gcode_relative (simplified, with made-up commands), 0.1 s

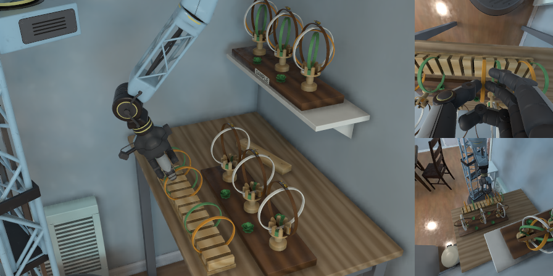R 343 -223 151, 34 -15 -93, 39 92 -1, 5, tips 0 -16 176, 30 18 178, 0 12 177, -30 -25 119. Base. Camera -367 -1114 949, 60 61 -51, 71 -70 0

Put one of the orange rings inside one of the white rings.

G91 G1 X0.5 Y-0.3 Z5.9 A0.0 B0.0 C0.0 S0.0
